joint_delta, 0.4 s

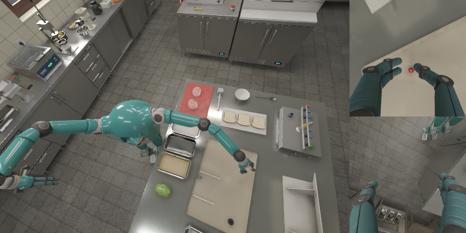R joints -3 147 14 63 -37 106 85, 385 -456 444, 0 0 -100, 0 100 0, 126, tips 0 -75 146, 12 74 147, -12 74 147. L joints 59 85 -63 42 -90 52 -84, 483 796 66, 30 40 -87, 53 -83 -20, 25, tips 0 21 145, 12 -20 147, -12 -20 147. Torso joints 470. Base. Camera 567 373 1257, -47 -3 -88, 16 98 -12

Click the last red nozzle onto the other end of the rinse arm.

L468493496514503468518499t500500500i500499500m500500500 B500500500
